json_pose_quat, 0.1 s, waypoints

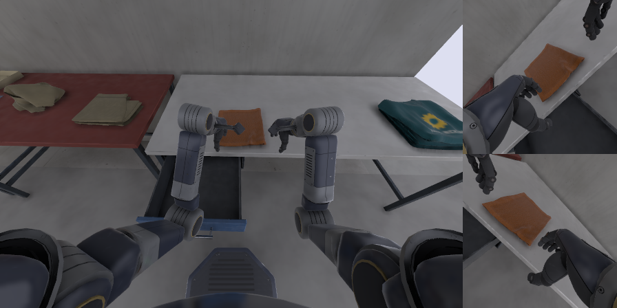R 520 -180 921, 5 1 -100, 98 18 5, 66, tips 15 7 124, 21 87 125, 4 87 125, -12 88 121, -28 90 109. L 525 41 921, 5 -1 -100, -97 23 -5, 65, tips 15 -7 124, 21 -87 125, 4 -87 125, -13 -88 122, -27 -90 109. Base. Head 0 52. Camera 111 -1 1363, 62 0 -79, 0 -100 0
{"right": {"position": [0.520, -0.180, 0.921], "rotation": [0.018, 0.639, 0.769, 0.020], "gripper": 0.066, "thumb": [0.015, 0.007, 0.124], "index": [0.021, 0.087, 0.125], "middle": [0.004, 0.087, 0.125], "ring": [-0.012, 0.088, 0.121], "little": [-0.028, 0.090, 0.109]}, "left": {"position": [0.525, 0.041, 0.921], "rotation": [0.016, -0.619, 0.785, -0.019], "gripper": 0.065, "thumb": [0.015, -0.007, 0.124], "index": [0.021, -0.087, 0.125], "middle": [0.004, -0.087, 0.125], "ring": [-0.013, -0.088, 0.122], "little": [-0.027, -0.090, 0.109]}, "base": [0.000, 0.000, 0.000], "head": [0.000, 0.900]}

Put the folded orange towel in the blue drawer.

{"right": {"position": [0.520, -0.179, 0.922], "rotation": [0.019, 0.639, 0.769, 0.020], "gripper": 0.067, "index": [0.021, 0.088, 0.125], "middle": [0.004, 0.088, 0.125], "ring": [-0.012, 0.087, 0.122], "little": [-0.027, 0.089, 0.110]}, "left": {"position": [0.525, 0.042, 0.922], "rotation": [0.018, -0.619, 0.785, -0.022], "little": [-0.027, -0.089, 0.109]}, "base": [0.036, 0.000, 0.000], "head": [-0.002, 0.900]}
